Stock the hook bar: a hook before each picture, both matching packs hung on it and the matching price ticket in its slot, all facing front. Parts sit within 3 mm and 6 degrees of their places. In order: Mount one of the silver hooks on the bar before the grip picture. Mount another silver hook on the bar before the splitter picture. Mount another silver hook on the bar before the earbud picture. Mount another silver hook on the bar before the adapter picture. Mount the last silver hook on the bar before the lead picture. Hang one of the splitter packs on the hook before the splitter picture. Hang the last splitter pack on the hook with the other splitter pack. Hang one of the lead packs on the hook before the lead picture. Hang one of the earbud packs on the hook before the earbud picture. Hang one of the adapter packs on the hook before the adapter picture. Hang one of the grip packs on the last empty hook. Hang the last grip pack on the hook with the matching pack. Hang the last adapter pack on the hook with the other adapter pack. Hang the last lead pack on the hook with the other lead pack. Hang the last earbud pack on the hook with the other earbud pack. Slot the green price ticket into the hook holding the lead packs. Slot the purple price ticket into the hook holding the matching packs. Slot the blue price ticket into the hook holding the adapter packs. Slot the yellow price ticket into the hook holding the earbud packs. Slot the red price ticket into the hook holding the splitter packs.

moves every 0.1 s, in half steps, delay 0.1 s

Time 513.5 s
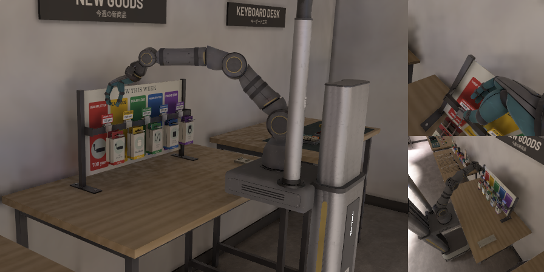C513 R421568692483597482412493548032t512517605i518562606m503562606e530530683

R597492436t500482499i500517499m500518499
R574494451t501483499i500517499m500519499
R544496469t501486498i500514498m500515499
R522498486m500509500
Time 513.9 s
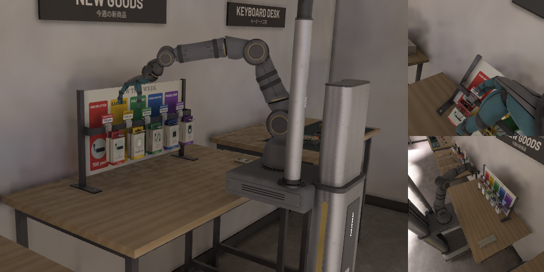C513 R436566683482597482412493548071t512498605i518582606m503581605e547517678

Rt500496499
Ri500501500m500501500
hold
hold
